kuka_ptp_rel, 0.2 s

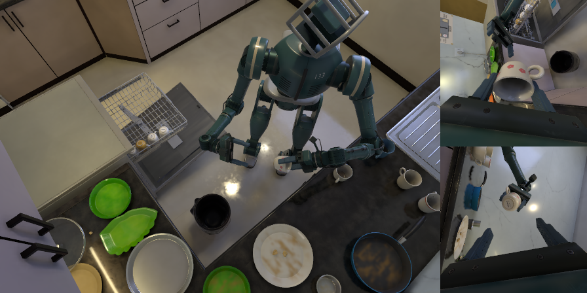R joints 10 9 15 96 112 -88 -14, 445 -159 1012, 20 94 27, -57 -12 82, 90. L joints 45 31 -38 111 82 -66 65, 464 6 1043, 19 -85 -50, -8 49 -87, 67. Torso joints 404. Base. Camera 963 -141 2158, -42 -11 -90, -25 97 0

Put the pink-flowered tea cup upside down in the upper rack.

R: PTP_REL {A1 3.49, A2 -1.66, A3 -1.92, A4 -3.36, A5 1.25, A6 -1.66, A7 -3.54}
L: PTP_REL {A1 -0.85, A2 -5.54, A3 -1.81, A4 -0.77, A5 -5.89, A6 4.62, A7 7.76}
L: GRIP(57.0)
